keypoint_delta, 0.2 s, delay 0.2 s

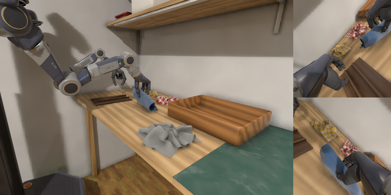R -32 233 911, -2 100 -2, 71 3 70, 9, tips 16 32 125, 22 57 126, 4 55 126, -12 55 121, -28 50 109. L -195 202 1095, 1 100 0, -94 1 -34, 30, tips 15 -24 124, 24 -69 126, 7 -69 125, -10 -40 66, -22 -39 59. Base. Camera 1070, 0 27 96, 100 -1 0

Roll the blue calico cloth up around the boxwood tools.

R501502502508500505495500493t502521493i498488496m501494497r500499500l500500500 L500500500496500498504500501t500500500i500500500m500500500r500500500l500500499
